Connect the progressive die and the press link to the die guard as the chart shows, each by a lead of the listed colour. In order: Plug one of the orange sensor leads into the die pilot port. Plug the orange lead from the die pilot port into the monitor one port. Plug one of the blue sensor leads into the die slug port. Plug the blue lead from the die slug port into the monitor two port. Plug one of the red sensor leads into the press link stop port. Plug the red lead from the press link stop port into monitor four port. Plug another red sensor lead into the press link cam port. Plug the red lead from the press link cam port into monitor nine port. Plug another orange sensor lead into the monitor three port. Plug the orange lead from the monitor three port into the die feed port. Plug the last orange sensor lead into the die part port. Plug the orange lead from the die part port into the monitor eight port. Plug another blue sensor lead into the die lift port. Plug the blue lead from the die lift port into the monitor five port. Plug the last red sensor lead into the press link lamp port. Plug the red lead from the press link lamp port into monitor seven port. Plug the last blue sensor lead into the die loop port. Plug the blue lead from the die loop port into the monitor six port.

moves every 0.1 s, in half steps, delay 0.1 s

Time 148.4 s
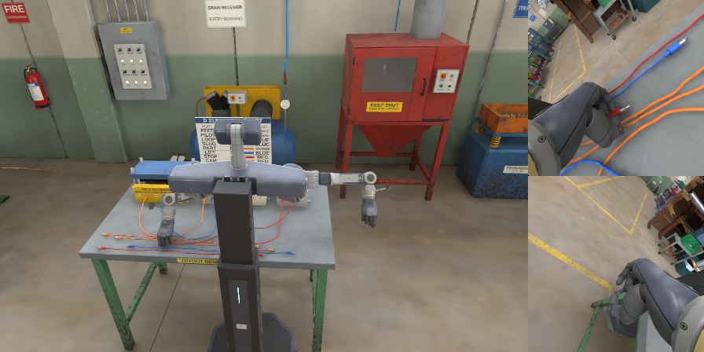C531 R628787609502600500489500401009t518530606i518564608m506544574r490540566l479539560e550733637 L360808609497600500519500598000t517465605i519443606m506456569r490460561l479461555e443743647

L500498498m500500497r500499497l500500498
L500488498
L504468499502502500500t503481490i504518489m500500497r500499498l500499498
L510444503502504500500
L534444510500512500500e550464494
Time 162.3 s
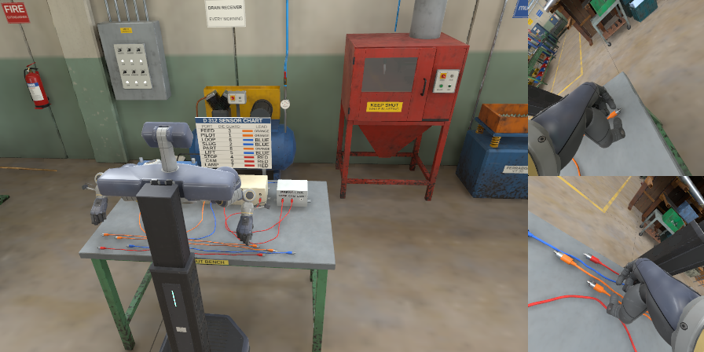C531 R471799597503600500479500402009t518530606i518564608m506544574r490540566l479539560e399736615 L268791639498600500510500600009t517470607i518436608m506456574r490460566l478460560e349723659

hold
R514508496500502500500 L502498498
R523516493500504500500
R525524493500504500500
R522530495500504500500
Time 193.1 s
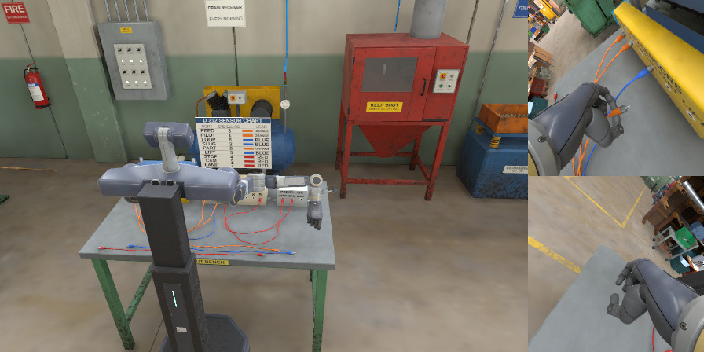C531 R559788608502600500489500401008t517530606i518564608m506544574r490541566l479539559e482734635 L351794676510599503599490496001t518464605i520442606m507455562r490457556l478459551e418715612

L504508558500498500500e479516539
L502508542e482510533
L502506532
L501502524
L500500518
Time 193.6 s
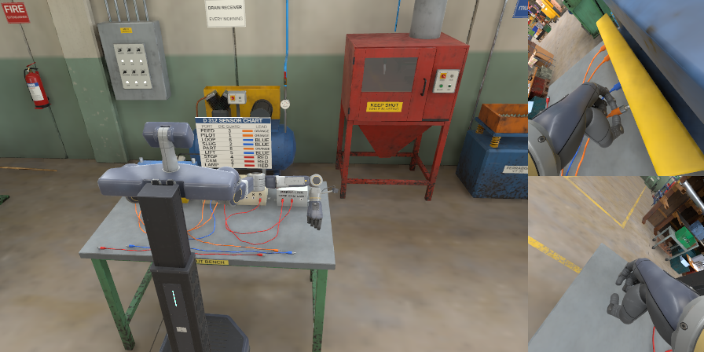C531 R559788608502600500489500401008t517530606i518564608m506544574r490541566l479539559e482733635 L353796690510599502599490497001t518464605i520442606m507455562r490457556l478459551e412719623

L500500516
L500500514
L500498512
L502496516
L504496518
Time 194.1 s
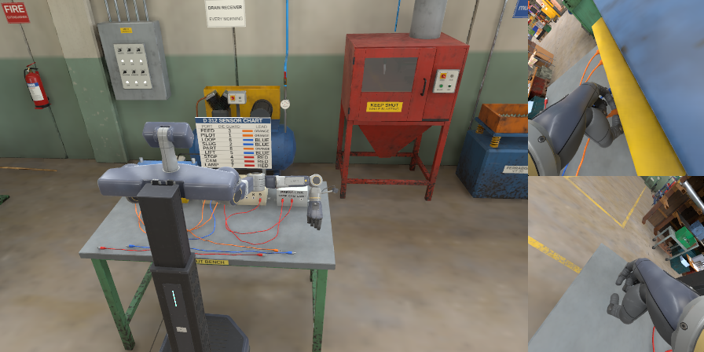C531 R559787607502600500489500401008t517530606i518564608m506544574r490541566l479539559e482733635 L353796693510599502599490498001t517464605i520442606m507455562r490457556l478459551e411720625

L507498519t505484491
L507498523
L507498525
L505498520
Lt503484490i502516490
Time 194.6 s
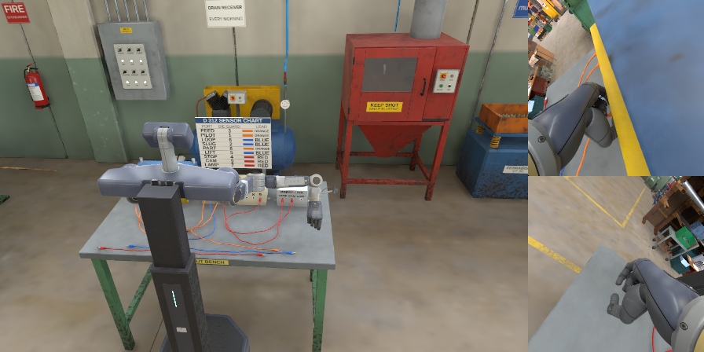C531 R559787607502600500489500401008t517530606i518564608m506544574r490541566l479539559e482733635 L353796695510599501599490498000t516464605i520442606m507455562r490457556l478459551e410721626

hold
hold
L502498502502502500500
L498498488500500500500t504488494i503513493e507494491
L498500488t501496498i501505498e504490497
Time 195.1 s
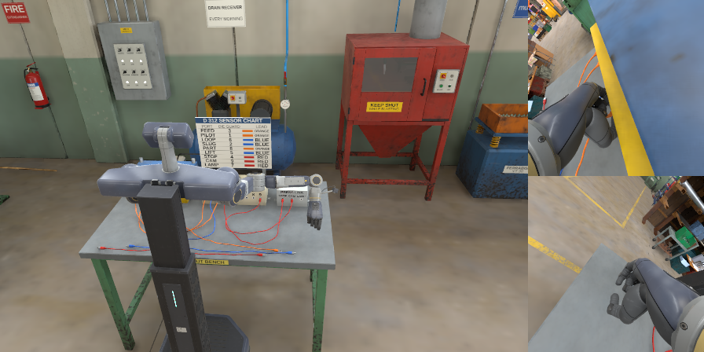C531 R559788608502600500489500401008t517530606i518564608m506544574r490541566l479539559e482733635 L353796695510599503599490498001t516464605i518442606m507455562r490457556l478459551e410720625

Lt498500500i500499500e502498498
Lt499502500i500498500
Lt499503501i500498500
Lt499503500i500498500
hold
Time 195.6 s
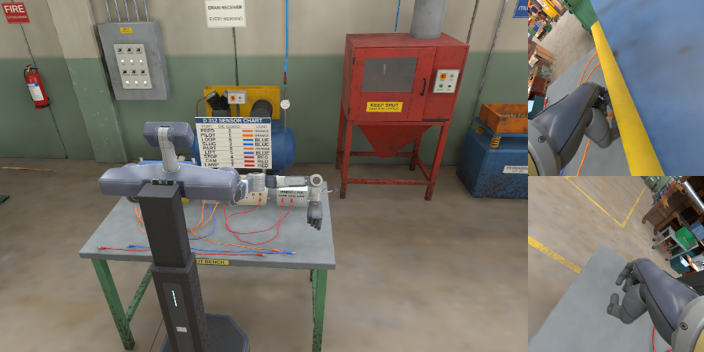C531 R559788607502600500489500401008t517530606i518564608m506544574r490541566l479539559e482733635 L353796694510599502599490498006t515468606i518438607m507455562r490457556l478459551e411720625

Lt500501499m500500501r500500501l500500501
Lt502501500i500499500m500501505r500503503l500501504
Lt502501501m500502507r500503504l501503504
L495496497t502501501i499499500m500502508r500500505l501502505
L495486493t501501501m499500506r500500504l500500503
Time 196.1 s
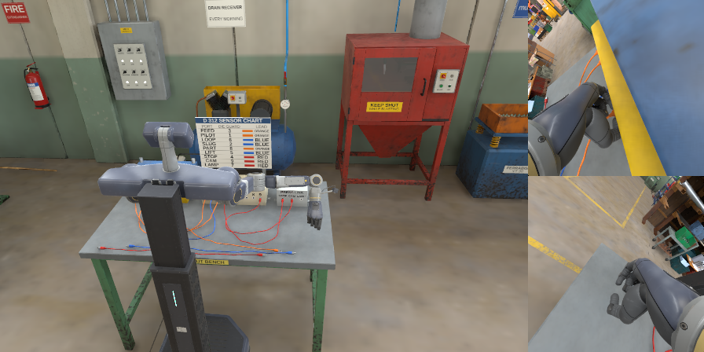C531 R559788608502600500489500401008t517530606i518564608m506544574r490541566l479539559e482733635 L353796694510599502599490498007t517469606i518437607m507457570r490460561l479461555e411720625

R496498499 L494476487m499499504l500500503
R487498496500502500500 L482462474500494500500m500500502r500500502
R475500491 L469452464500486500500m500500502r500500502l501500502e507470495
R455500484500504500500 L453466454500476502500r500500502e501478504
R437500478500508500500 L442484447498468502500r500500502e493496511
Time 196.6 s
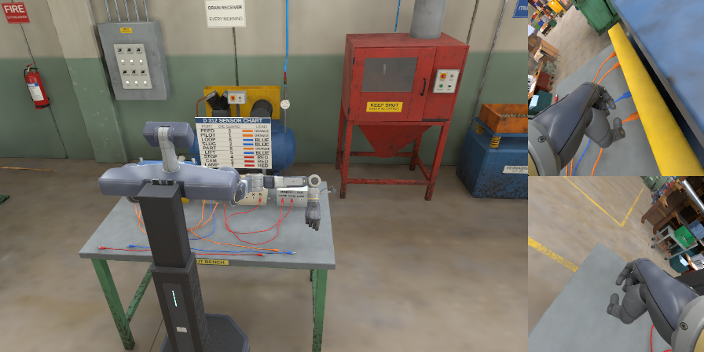C531 R554788606502600500487500401008t517530606i518564608m506544574r490541566l479539559e477735636 L347787686509600503599491509009t517470606i518436607m506457574r490459565l479461559e413714624

R418502475500508500500 L436492446498464502500e487504520
R407502470500510500500 L436494448498462502500e485500524
R405506468500510500500e424518506 L438498446498462502500
R407510468498510500500e426516502 L438498446498464502500
R407516468498510502500e425518496 L438500446498464502500
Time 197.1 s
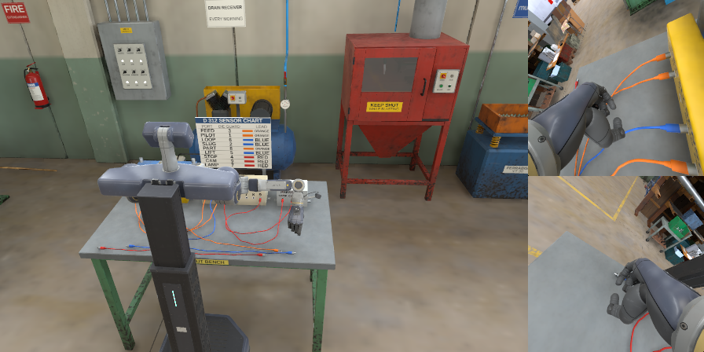C531 R530790598503600500478500402008t517530606i518564608m506544574r490541566l479539559e456740639 L330786672506600504590493543009t517470606i518436607m506457574r490459566l479461559e409714629

R407522468500510502500e426518490 L438502446496462503500
R409524470500510500500e425516486 L438504446496462503500
R411526470500510500500e427514482 L436506446498464502500
R420524473500510502500e435510481 L438508446498464502500
R432520477500508502500e447504483 L438508448498464502500
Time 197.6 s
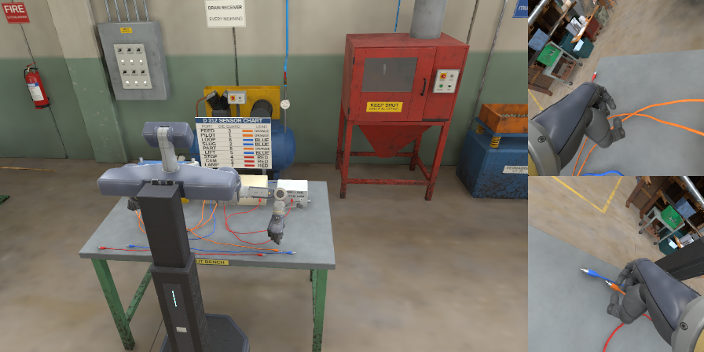C531 R506796590503600500469501405008t517530606i518564608m506544574r490541566l479539559e436744634 L312787657502600504569496572009t517470606i518436607m506457574r490459566l479461559e399717640

R455514484 L440506448498464502500
R477508491498502502500 L440506446498464502500
R489504495 L440506448498464502500
R494502497 L438506448498464502500e429510540
L438506448498464502500e424510536
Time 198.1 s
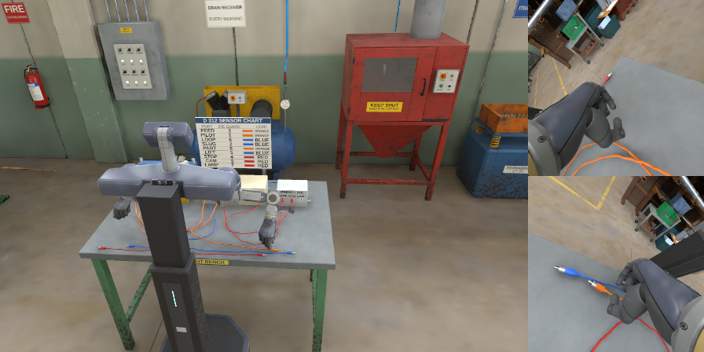C531 R499799588502600499467500406008t517530606i518564608m506544574r490541566l479539559e430745632 L295789642499600502540498592009t517470606i518436607m506457574r490459566l479461559e382721651

L440506448498464502500e423512531
L445506451498466502500e425512524
L454504456500470502500e432506519
L468502470500480502500
L481500482500488502500
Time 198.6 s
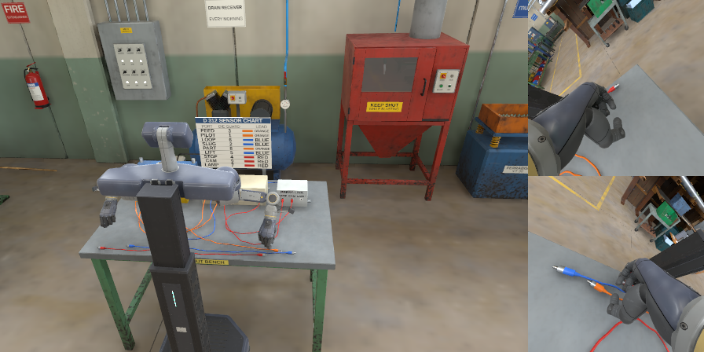C531 R498799588502600499467500406008t517530606i518564608m506544574r490541566l479539559e430745632 L281791631498600501512500599009t517470606i518436607m506457574r490459566l479461559e363723657

L493500491
hold
hold
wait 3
R502500498 L502498498
hold
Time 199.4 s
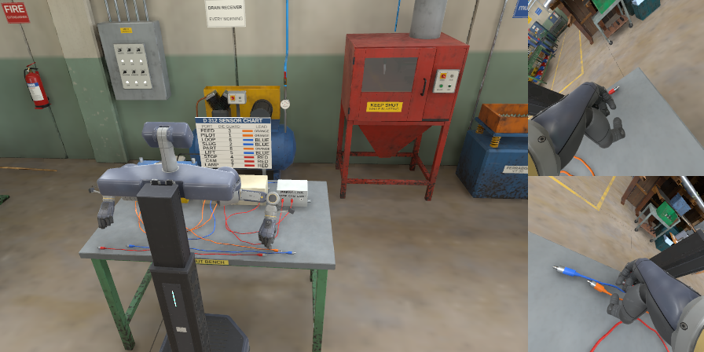C531 R499799588502600499467500406008t517530606i518564608m506544574r490541566l479539559e430745632 L280791630497600501510500600009t517470606i518436607m506457574r490459566l479461559e362723657

L502498498
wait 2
R511512494
R521522489502498498500
R523530491
R522534497500498500500
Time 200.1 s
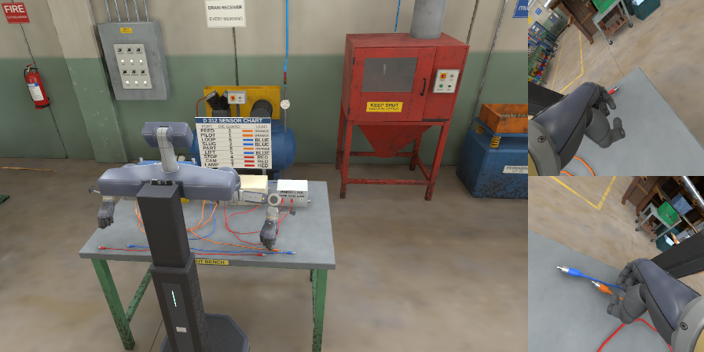C531 R501802587503600499468500405008t517530606i518564608m506544574r490541566l479539559e433747632 L281791630497600501510500600009t517470606i518436607m506457574r490459566l479461559e362723657

R518524512500498500500
R513514524
R507512523
R504514512
R501510504
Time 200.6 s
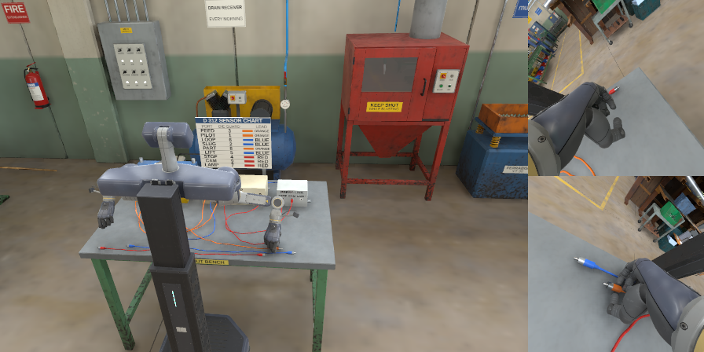C531 R505808591503600499469500405008t517530606i518564607m506544574r490541566l479539559e435749631 L281791630497600501510500600009t517470606i518436607m506457574r490459566l479461559e362723657

hold
Rt501504501i500496501
hold
Ri500496501
Rt500502500i500496500
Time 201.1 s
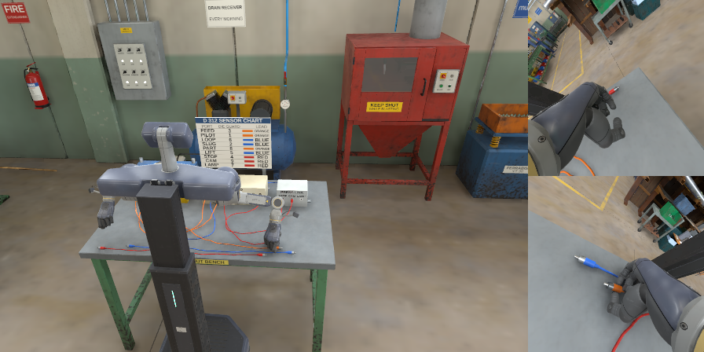C531 R505808591503600499469500405005t517533606i518563607m506544574r490541566l479539559e435749631 L280791630497600501510500600009t517470606i518436607m506457574r490459566l479461559e362723657

Ri501495500
Rt500500499i500497499
Rt501508495i502490495m500500498r500500497l500500498
R502508502t502516491i503484491m500500497
Rt502518490i503483490m500500497r500500497l501500497
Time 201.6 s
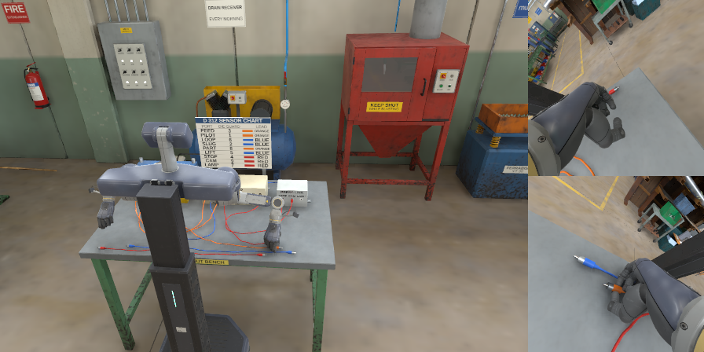C531 R505808591503600499469500405001t518536605i518560606m506544572r490541565l479539558e435749631 L280791630497600501510500600009t517470606i518436607m506457574r490459566l479461559e362723657

Ri503483491m500500497r500500497
Rm500500497l501501497
Rm500500497r500500497
Rm500500497l500500498
Rm500500497r500501497l500500498
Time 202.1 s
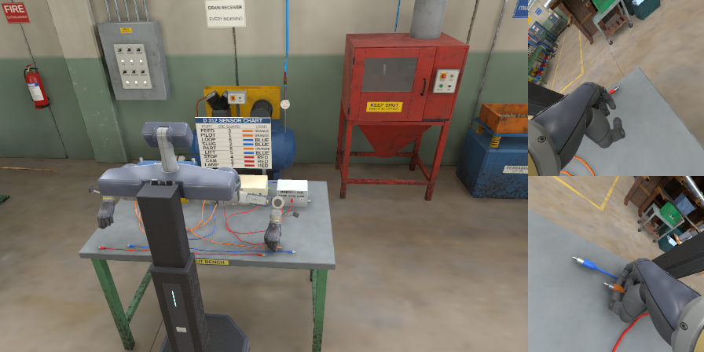C531 R505808592503600499469500405000t517537605i518559606m507544568r490540561l479540555e435749631 L281791630497600501510500600009t517470606i518436607m506457574r490459566l479461559e362723657

R498502500
R498492500m500500497r500501497l500501498
R498472500e497484508
R497448505500496500500e489476512
R492440513500486498500t503517490i504482490m500501499r500501499l500501499
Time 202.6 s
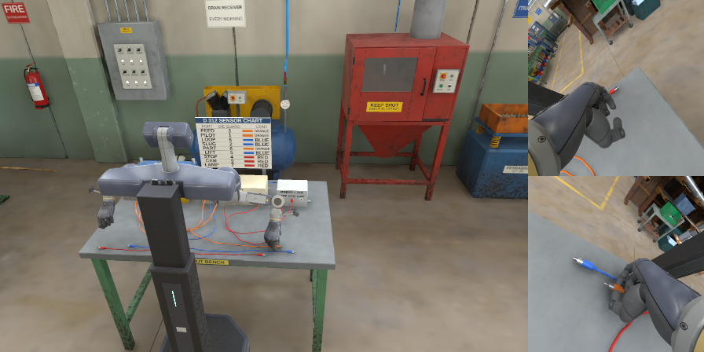C531 R505804592503600499469500405000t517537605i518559607m507544563r490541557l478541552e434746633 L281791630497600501510500600009t517470606i518436607m506457574r490459566l479461559e362723657

R483458526498476498500
R477478537496468499500
R478490543495464497500
R478496543495464497500
R478498543495464497500
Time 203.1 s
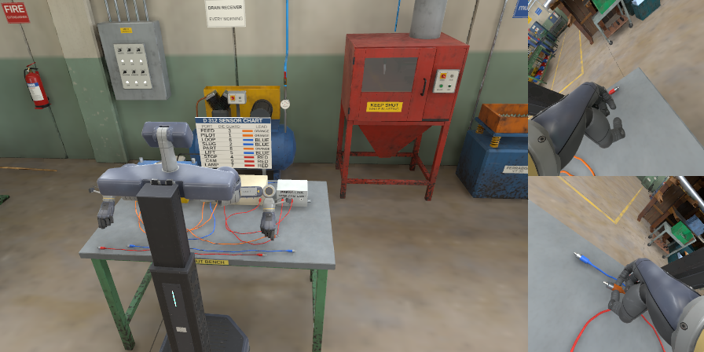C531 R500795602506600497496498400000t518537605i518559608m507545563r490542556l478542551e418745626 L280791630497600501510500600009t517470606i518436607m506457574r490459566l479461559e362723657

R478498543495464497500e447498463
R478498543495464497500e451496464
R475498542496464499500
R475498542498464498500
R478498543497466496500
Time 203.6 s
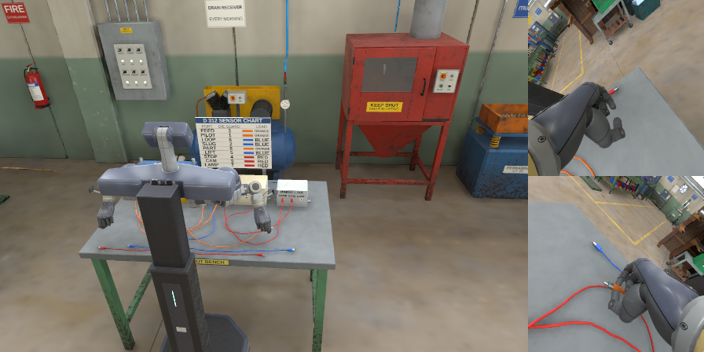C531 R494795613510599496527493404000t518537605i518559608m507545563r490542556l478542551e406745617 L280791630497600501510500600009t517470606i518436607m506457574r490459566l479461559e362723657

R478498543495466497500
R478498543495464497500
R477498541495464497500
R477498541496464499500e479502466
R478498543496464499500e482500470
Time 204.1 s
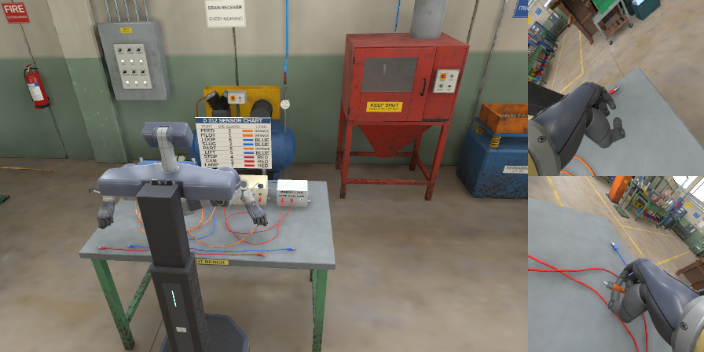C531 R487794627515599496561487421000t518537605i518559608m507545563r490542556l478542551e397746604 L280791630497600501510500600009t517470606i518436607m506457574r490459566l479461559e362723657

R477498541497464496500e486504470
R479498541497464496500
R477498541495464497500
R477498541495464497500
R477498541495464497500t501517490i504482488r499501500
